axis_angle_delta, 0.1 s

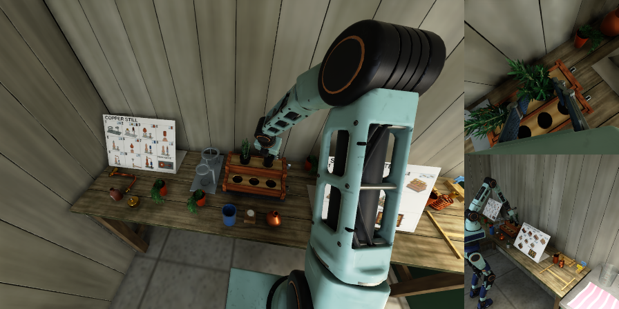R 596 54 186, 48 -18 -86, -34 -94 0, 54. Base. Camera 0 147 759, 70 11 -71, 15 -99 0

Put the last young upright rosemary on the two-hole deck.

position: -0.1 -0.1 -2.1; rotation: 0.27 -0.87 -0.40 0.1; gripper: 4.4
base: 0.0 0.0 0.0
